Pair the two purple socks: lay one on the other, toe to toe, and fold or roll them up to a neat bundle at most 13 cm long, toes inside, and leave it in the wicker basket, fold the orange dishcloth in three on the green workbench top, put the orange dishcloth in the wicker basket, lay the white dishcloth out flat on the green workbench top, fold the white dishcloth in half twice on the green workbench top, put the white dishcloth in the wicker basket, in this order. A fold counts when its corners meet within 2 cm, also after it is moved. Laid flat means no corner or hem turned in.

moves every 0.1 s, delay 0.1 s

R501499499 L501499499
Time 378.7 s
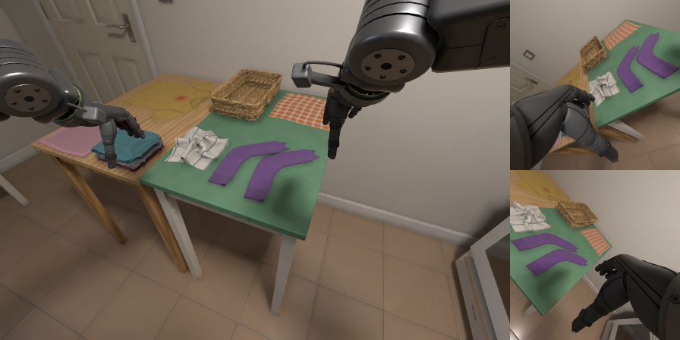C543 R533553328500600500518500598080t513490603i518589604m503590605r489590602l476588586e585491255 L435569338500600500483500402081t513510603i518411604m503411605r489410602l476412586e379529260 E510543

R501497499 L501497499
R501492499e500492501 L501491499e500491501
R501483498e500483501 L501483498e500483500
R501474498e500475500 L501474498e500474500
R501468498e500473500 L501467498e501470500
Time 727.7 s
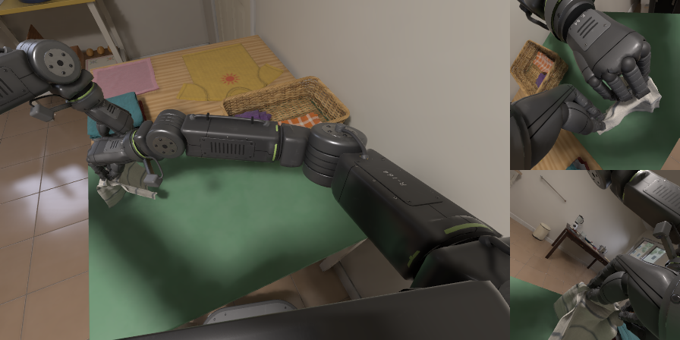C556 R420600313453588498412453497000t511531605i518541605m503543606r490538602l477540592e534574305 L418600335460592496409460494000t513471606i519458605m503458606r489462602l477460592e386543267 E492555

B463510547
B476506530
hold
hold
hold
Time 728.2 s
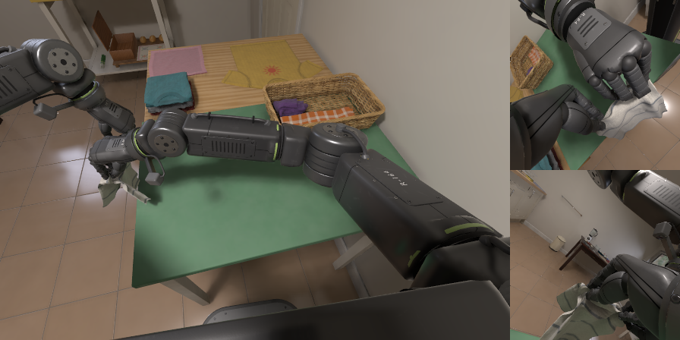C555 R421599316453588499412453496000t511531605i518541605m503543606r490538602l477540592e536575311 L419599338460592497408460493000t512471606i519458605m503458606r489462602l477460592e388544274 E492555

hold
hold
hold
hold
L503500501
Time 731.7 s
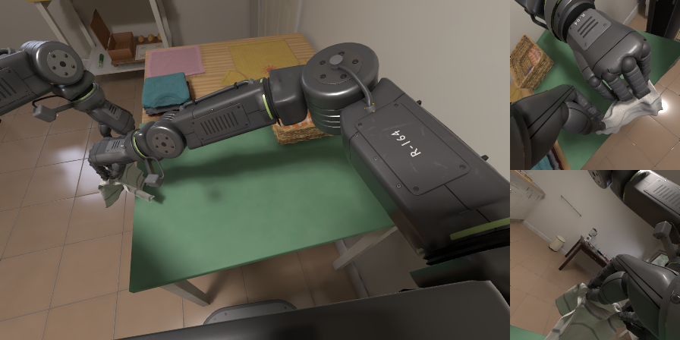C555 R420600315453588499412453496000t511531605i518541605m503543606r490538602l477540592e531545313 L419600336460592497409460494000t512471606i519458605m503458606r489462602l477460592e387544271 E492555

R475502480500494500500e476515492 L471502480500494501500e486489479
R467503475500492500500e471523488 L461502475500492501500e483484471
R464502472500492500500e469531485 L458503472500491500500e483488469
R464503472500492500500e469538481 L457503471500491501500
R466508475500492500500e468542477 L460508473500492501500
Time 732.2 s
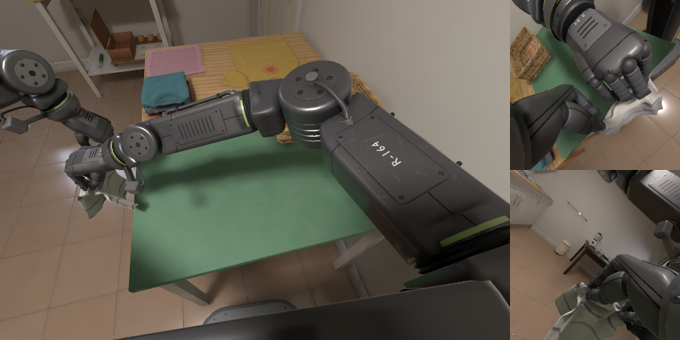C555 R410601307453588495412453489000t511531605i518541605m503543606r490538602l477540592e522551309 L407601329460591494410459486000t512471606i519458605m503458606r489462602l477460592e382539261 E492555

R470518478500493500500e469546472 L464517476500493501500
R477529482500495501500e473543472 L473529481499495501500
R488540489 L485540489
R502543496500499500500 L500543496
R519539503 L518539503500499500500
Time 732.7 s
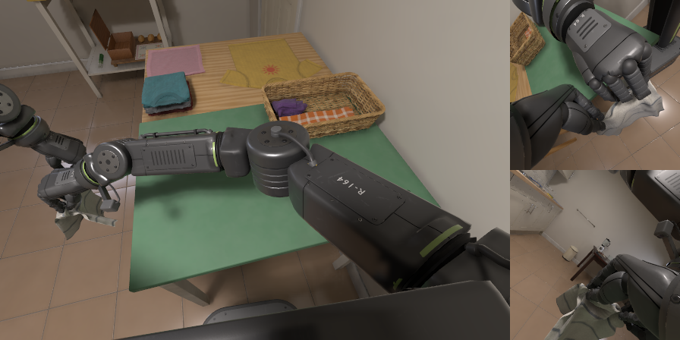C555 R398610299454588490414453481000t511531605i518541605m503543606r490538602l477540592e511568299 L393610320460591490412459478000t512471606i519458605m503458606r489462602l477460592e377542252 E492555

R534528507501500499500 L533528507
R545517510e540514518 L544516510501500499500
R550508511501500498500e546510520 L550508511501500498500
R551505511e549511516 L552505512
R551505511500500498500e548511513 L552505511501500498500
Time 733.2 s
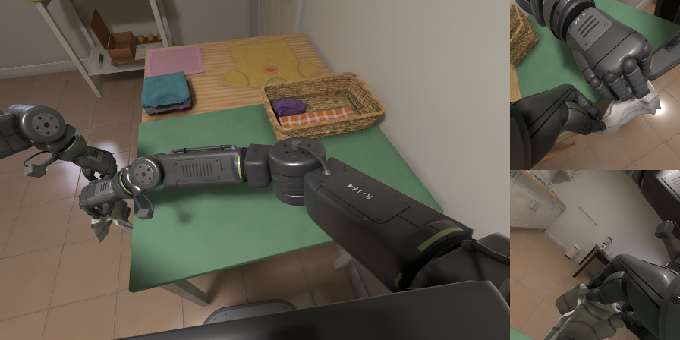C555 R411622302455589491413454481000t511531605i518541605m503543606r490538602l477540592e522577302 L405621323460591490412459477000t512471606i519458605m503458606r489462602l477460592e380546259 E492555

R551506512500500498500 L551506512
R552508512500500498500 L551508512501500498500
R551509512500500498500 L551509512
R551511511500500498500 L550511511501500498500
R550512511500499498500 L550512511501500498500
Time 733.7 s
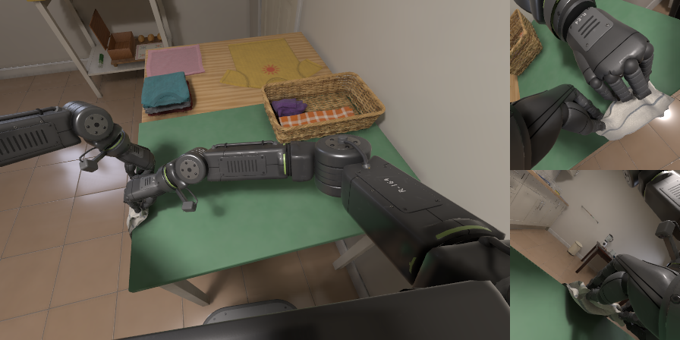C555 R432625307457590491412457481000t511531605i518541605m503543606r490538602l477540592e542580307 L426625328463592490411461477000t512471606i519458605m503458606r489462602l477460592e387547270 E492555

R550512511500499498500e541506498 L550512511501500498500e527508529
R550512511500499498500 L550512512501500498500e529507528
R550510512500500498500 L550510512501500498500e531508527
R551509512500500498500 L551509512501500498500e533509526
R550507511500500498500 L550507511501500498500e533509524
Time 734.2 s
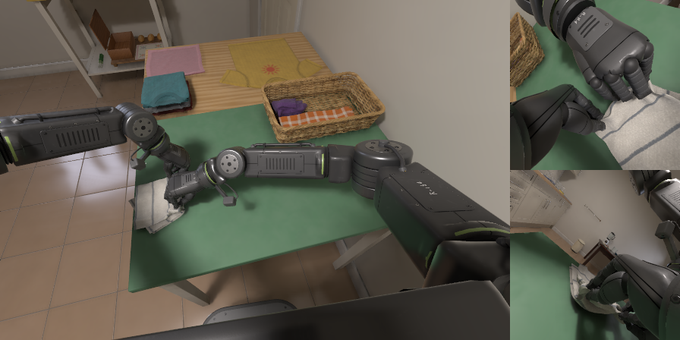C555 R452630312460591491411459480000t511531605i518541605m503543606r490538602l477540592e560583306 L447630334465593491410464477000t512471606i519458605m503458606r489462602l477460592e398551282 E492555

R549507511500500498500 L549506511e535508523
R545505510501500498500 L545505510501500498500
R539504509 L540504509
R533504507500500498500 L533503507
R527503506 L527502506
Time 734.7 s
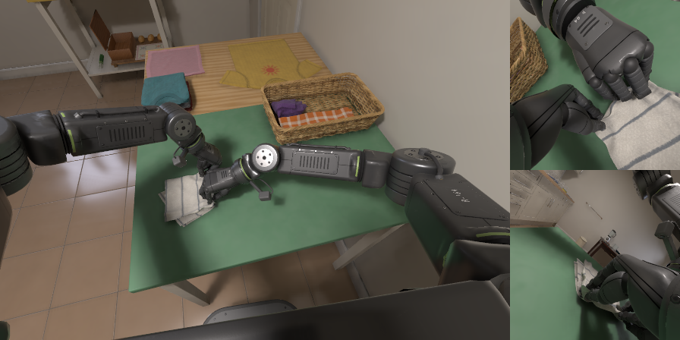C555 R472633317462592492410461480000t511531605i518541605m503543606r490538602l477540592e576584301 L467634338467594491409466477000t512471606i519458605m503458606r489462602l477460592e411555291 E492555

R520502504 L519501504
L511501502501500499500
R505501500
hold
hold
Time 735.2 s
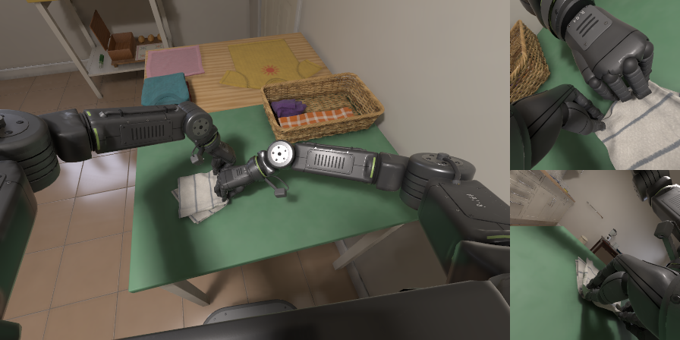C555 R480634320463593492410462481000t511531606i518541605m503543606r490538602l477540592e581584299 L475635341468594492409467477000t512471606i519458605m503458606r489462602l477460592e417556294 E492555

hold
hold
L500499499
hold
L499498499
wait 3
R502499500501506499500 L504499500
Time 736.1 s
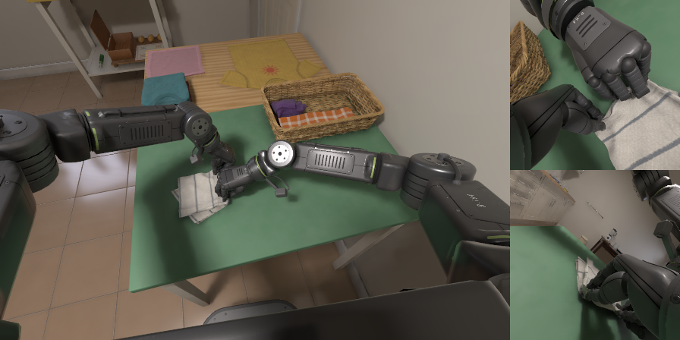C555 R480634320463593492409462481000t511531606i518541605m503543606r490538602l477540592e581584299 L474634340468594492409467476000t512471606i519458605m503458606r489462602l477460592e417556294 E492555

R506497501501513499500 L508498501
R509497501501519499500 L511498502
R511497501500521500500e518480503 L512498503
R511497501500521500500e516476505 L512499503e514500506
R511498500500520501500e515485500 L512499503
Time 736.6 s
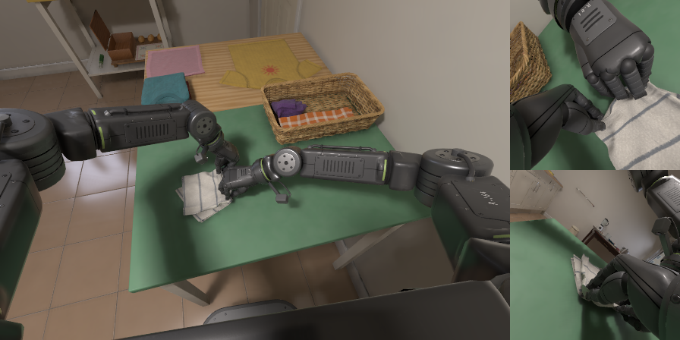C555 R483634321464593499407464497000t510531606i518541605m503543606r490539602l477540592e586579299 L477634341468594492409467477000t512471606i519458605m503458606r489462602l477460592e419557295 E492555

R510497499500519501500e516509485 L512499502500500500500
R510498499500519501500e517527473 L512499502
R509499500500514501500e512526476
R506500501500509500500
hold
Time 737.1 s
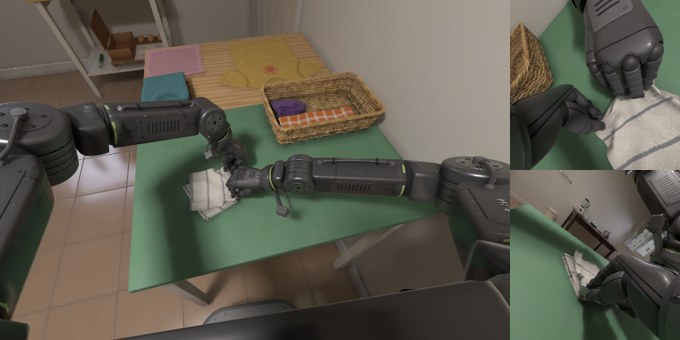C555 R487632321464593509410463522000t510531605i518541605m503543606r489539603l477540592e593581293 L482633343468594492409467477000t512470606i519458605m503458606r489462602l477460592e424556297 E492555

hold
hold
L500499499
R494493497500497499500 L495492498500500499500
R485480496500492496500 L486479495501500497500
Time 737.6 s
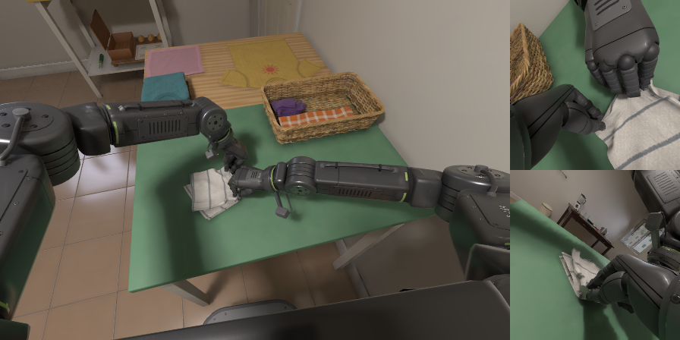C555 R488632322464593510410463525000t510531605i518541605m503543606r489539603l477540592e594583292 L483633343468594492409467477000t512470606i519458605m503458606r489462602l477460592e424556297 E492555

R476467494500486493500 L475466493502500494500
R469458492499482490500 L469458491502500492500
R465455490499480489500 L465454490502500490500
R463455489499480488500 L463453489502500490500e454482474
R460458488499481489500 L460455488502500490500
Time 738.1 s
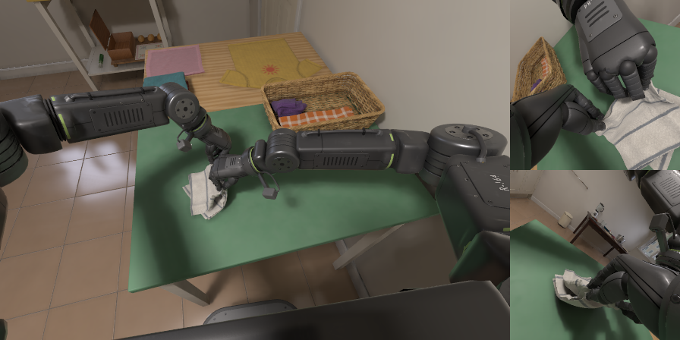C555 R477618319474596503404474505000t510531605i518541605m503543606r490538602l477540592e585571304 L472619340477597494406476476000t512470606i519458605m503458606r489462602l477460592e411550291 E492555

R456462487500484489500 L456460487502500490500
R452468486500487489500 L452467486502500491500
R450474486501491489500 L449474486502500491500
R450480486501493490500e439480509 L450480486502500492500e465500463
R454484487502495492500e442483504 L453484486502500492500e471501466
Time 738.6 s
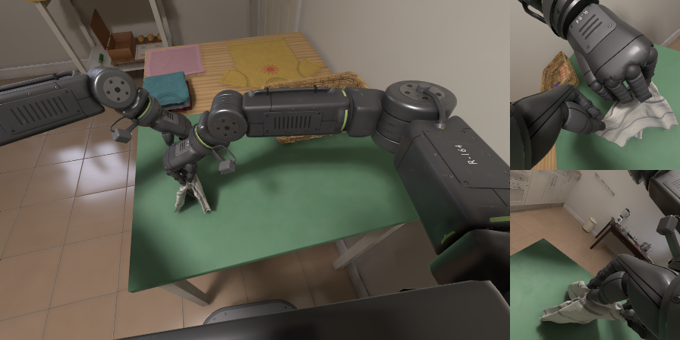C555 R459604314490600499402490484000t510531605i518541605m503543606r490538602l477540592e562559314 L454604335491600498404490475000t512470606i519458605m503458606r489462602l477460592e392546277 E492555

R460487488502496493500e449486500 L460487488501500493500m500506497
R467489490501497495500e458490498 L466490490501500494500
R477492492501498496500e469493497 L476492493
R488495496e482497498
Re492499499
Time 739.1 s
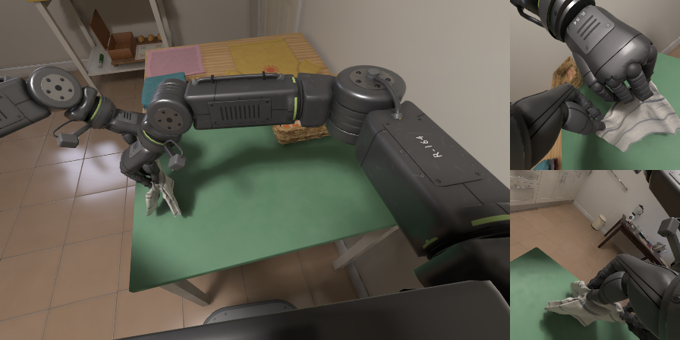C555 R444600310500600500402500479000t510531605i518541605m503543606r490538602l477540592e542553315 L439600332500600500403500475000t512470606i519458605m502459606r489462602l477460592e382547263 E492555

hold
hold
hold
hold
hold
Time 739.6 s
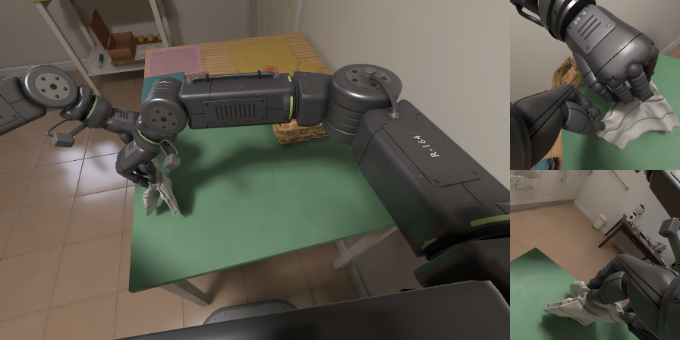C555 R443600310500600500402500479000t510531605i518541605m503543606r490538602l477540592e540553314 L438600331499600500403500475000t512470606i519458605m502459606r489462602l477460592e382547263 E492555

hold
L502500499
hold
hold
hold
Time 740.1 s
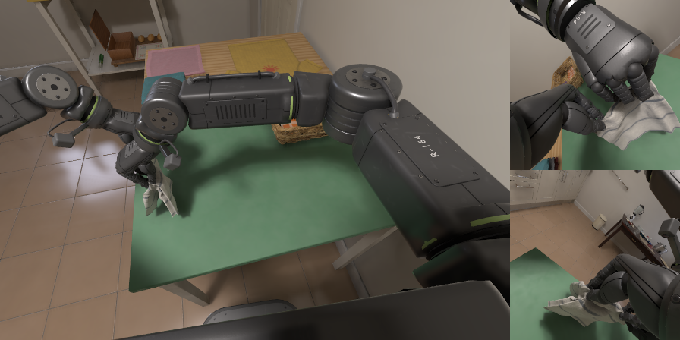C555 R443600310500600500402500479000t510531605i518541605m503543606r490538602l477540592e540553314 L438600331499600500403499475000t512470606i519458605m502459606r489462602l477460592e382547263 E492555

hold
hold
hold
hold
hold
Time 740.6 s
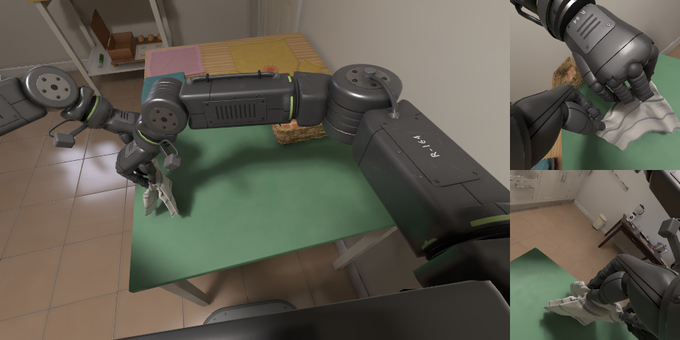C555 R443600310500600500402500479000t510531605i518541605m503543606r490538602l477540592e540553314 L438600331499600500403499475000t512470606i519458605m502459606r489462602l477460592e382547263 E492555

hold
hold
hold
hold
hold
R488501495 L488500495
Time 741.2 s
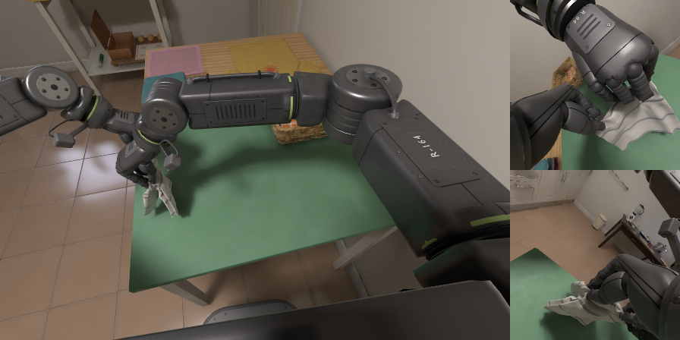C555 R443600310500600500402500479000t510531605i518541605m503543606r490538602l477540592e540553314 L438600331499600500403499475000t512470606i519458605m502459606r489462602l477460592e382547263 E492555

R475502492500499500500 L475501492
R464503489 L464503489500500499500
R461503489 L460503488
R464503489e463500488 L464503489
R469503491 L469502491e494500487
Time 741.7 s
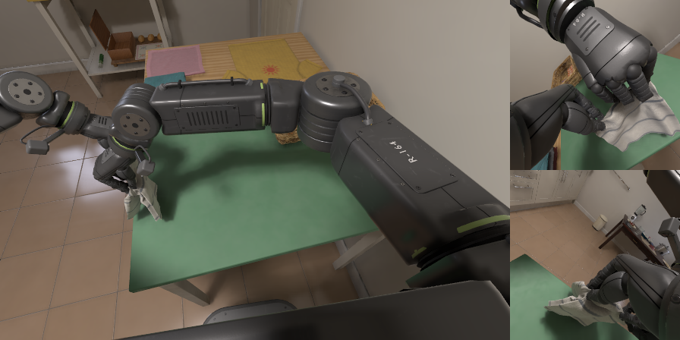C555 R432601307501600500402501478000t510531605i518541605m503543606r490538602l477540592e530554312 L427601328501600500403501475000t512470606i519458605m502459606r489462602l477460592e379548257 E492555

R476502492 L476502493
R482502494 L481502494
R489507496 L488507496
R494512497500500501500 L494512497
R498517498 L498517498
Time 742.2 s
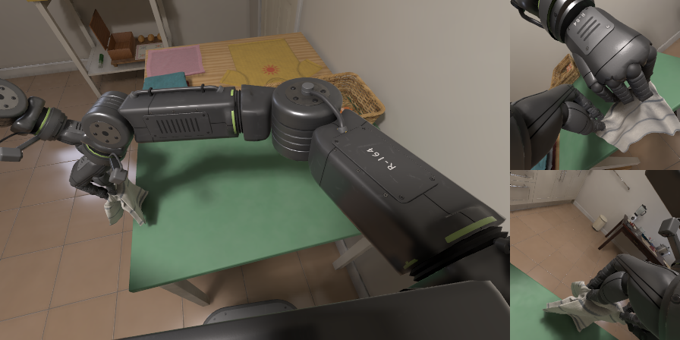C555 R422603305501600500402500478000t510531605i518541605m503543606r490538602l477540592e519554308 L417603326501600500403501475000t512470606i519458605m502459606r489462602l477460592e377548252 E492555

R499519498 L499519499
R498520499 L498520499
R497519498e493518493 L497519498
R495519497e492521491 L495519497
R494518497 L493518497
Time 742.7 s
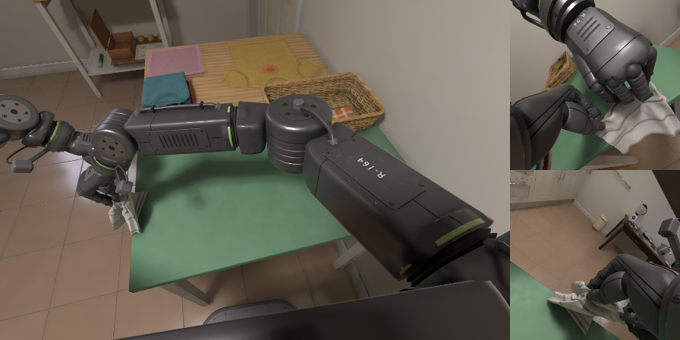C555 R421612304500600500402500478000t510531605i518541605m503543606r490538602l477540592e517559306 L416611325500600500403500475000t512470606i519458605m502459606r489462602l477460592e377551252 E492555

R493518496 L492518497
R493517497 L493516497
R495512497 L495511497
L498505498
hold
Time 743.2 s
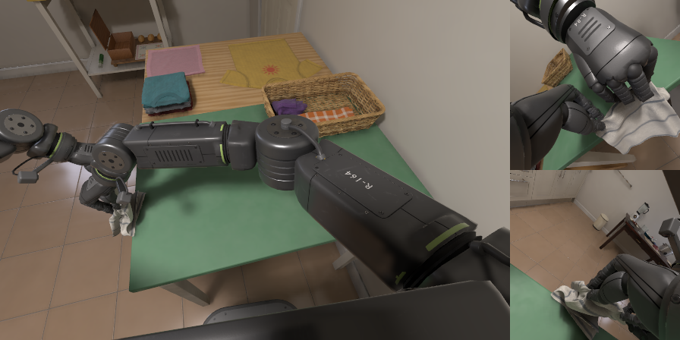C555 R418619304500600500402500478000t510531605i518541605m503543606r490538602l477540592e514565302 L413618325501600500403501475000t512470606i519458605m502459606r489462602l477460592e377553252 E492555

hold
hold
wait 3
R488492496499500506500 L488493496499500506500
R476488493498501512500 L476489493497500511500
R472493492496501518500 L471493492496501516500
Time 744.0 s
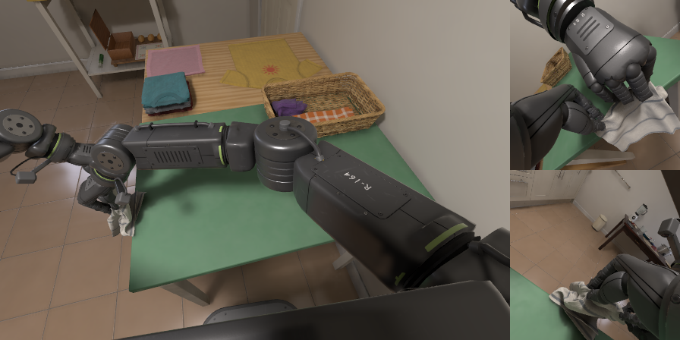C555 R415618303497600499403497478000t510531605i518541605m503543606r490538602l477540592e513566302 L410618324497600499403497475000t512470606i519458605m502459606r489462602l477460592e377553251 E492555

R479504493496501521500 L477504493495500519500
R496518498496500522500 L495518498495500519500e505497513
R513526503496500520500 L513526503496500518500e509499522
R532525508497500515500 L531524507497500513500i498509497
R543519510498501510500 L543517510498500509500
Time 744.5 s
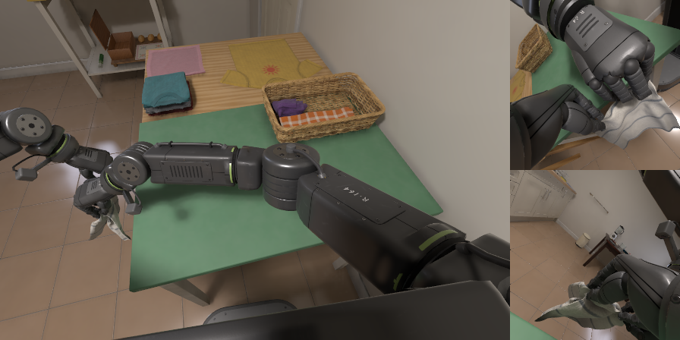C555 R410622302469595493407468479000t510531605i518541605m503543606r490538602l477540592e516577299 L405622323473596493407472476000t512471606i519458605m502459606r489462602l477460592e378551254 E492555

R550513511499500507500e552520510 L549512511499500506500
R551511511499500505500e552515508 L552510511
R552510511 L552510511
R551510511499500500500 L552509511
R551509511500500498500 L551509512501500499500
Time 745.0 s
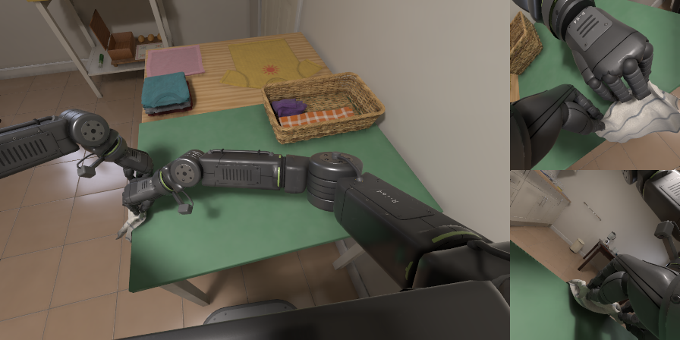C555 R430628307460591492411460480000t510531605i518541605m503543606r490538602l477540592e538587303 L425628328466593491409464477000t512470606i517457606m502459606r489462602l477460592e384553266 E492555

R551509512500500497500 L551508512501500498500e525505530
R551508512 L551508512
R552507512500499498500 L551506511501500498500
R552505511500499498500e542498497 L551505511501500498500
R551503512500499498500 L551503511
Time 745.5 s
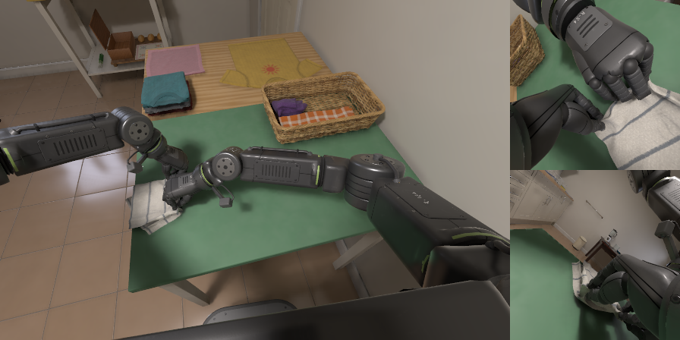C555 R451631312463593493410462480000t510531605i518541605m503543606r490538602l477540592e557588303 L446632333467594492409466476000t512470606i517457606m502459606r489462602l477460592e394555278 E492555

R550503511500500498500 L551503511500500498500
R549503511500500498500 L550502512501500498500
R545502510 L546501511
R540501509500500498500 L540501509
R533501507 L532501507e526504514
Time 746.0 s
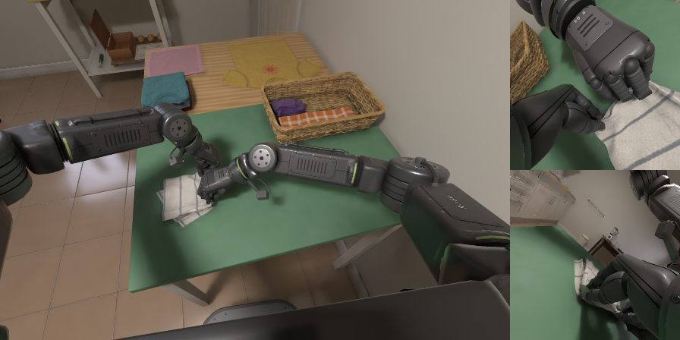C555 R471633317465593493409464480000t510531605i518541605m503543606r490538602l477540592e573587300 L466633338470595492408469476000t512470606i517457606m502459606r489462602l477460592e407558288 E492555

R525501506 L525501505500500499500e521500511
R516501503 L516500503e513500506
hold
L502499500501500499500
hold
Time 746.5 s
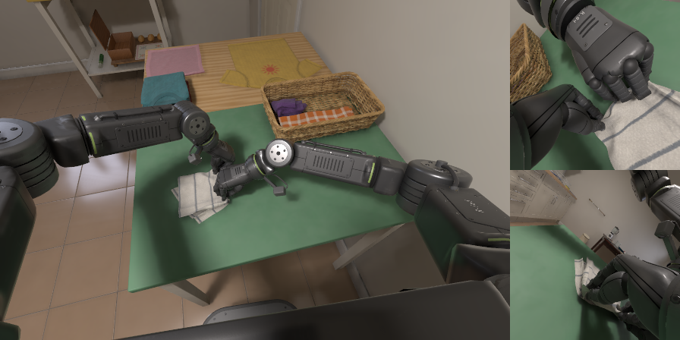C555 R480633320466594493408465480000t510531605i518541605m503543606r490538602l477540592e581587297 L475633340470595492408469476000t512470606i517457606m502459606r489462602l477460592e415559292 E492555

hold
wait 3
L499499499
hold
L499499499
hold
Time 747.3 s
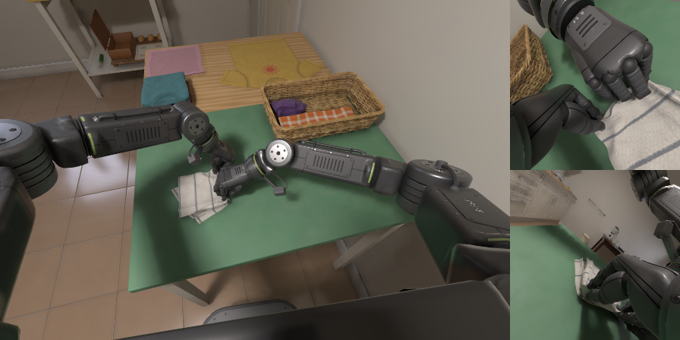C555 R480633320466594493408465480000t510531605i518541605m503543606r490538602l477540592e581587298 L474633340471595493408470476000t512470606i517457606m502459606r489462602l477460592e415559292 E492555

hold
Lt502485495i500508497m502504498r500499500l499499500
Lt501494497i500500499m501496499r499492501l498494501
Lt501503499i500490501m501488500r500488501l499486500
Lt500507499i499487500m500488499r500487500l500485500
Lt500509499i499487499m500489499
Lt500506500i500494499m500495500r500493499l501494499
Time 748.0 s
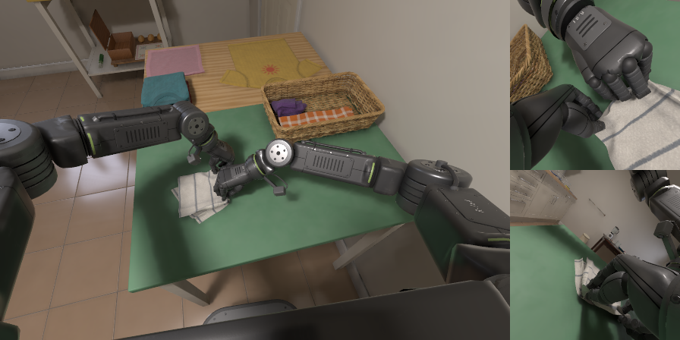C555 R480633320466594493408465480000t510531605i518541605m503543606r490538602l477540592e581587298 L474633341471595493408470476010t513472605i518450606m503449606r489451603l476449592e415559292 E492555

Lt500502500
Lr500497500
Ll500499500
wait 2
L501494499t500505500i500495500m500495500r500494500l500494500
L502487499t500510500i500490500m500490500r500490500l500491500
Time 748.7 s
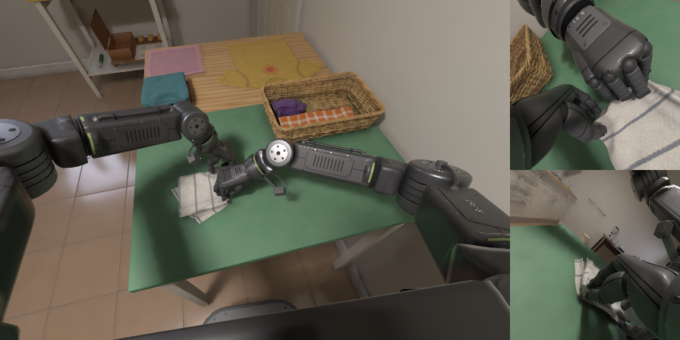C555 R480633320466594493408465480000t510531605i518541605m503543606r490538602l477540592e581587298 L474633341471595493408470476021t512477605i518444605m503444606r489444602l477442592e415559292 E492555

L505479500i500491500l500491500
R500500499 L505474499500499500500
L497477494503492496500
L485482486506485491500
L476487480508479486500
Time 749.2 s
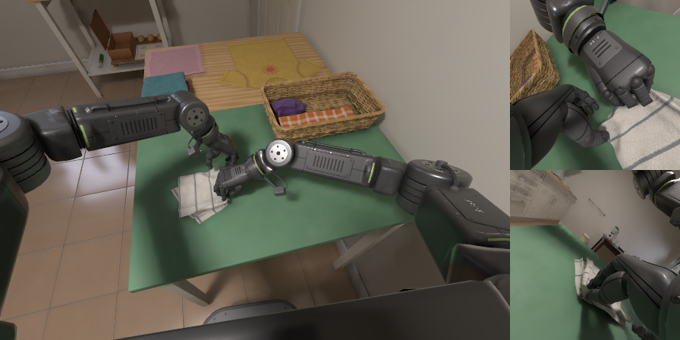C555 R480633320466594493408465480000t510531605i518541605m503543606r490538602l477540592e581587297 L475626340472596493408471474040t512487605i518434605m503434606r489434602l477432592e413555292 E492555

L472489477508476484500e449497463
L473492475508476484500e451498459
L476493475508476484500
L481496474509476485500
L487497474509475487500
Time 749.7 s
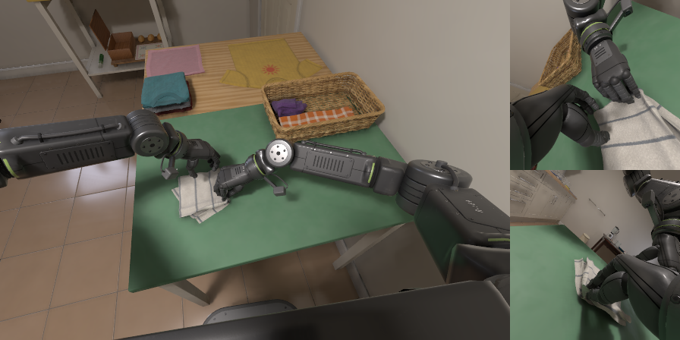C555 R480633320466594493408465480000t510531605i518541605m503543606r490538602l477540592e581587298 L466622332494600500418495443040t512487605i518434605m503434606r489434602l477432592e392554277 E492555

L492500474510475489500
L496502476512474492500
L499504477513473493500
L502505477513473494500
L504506477513473494500
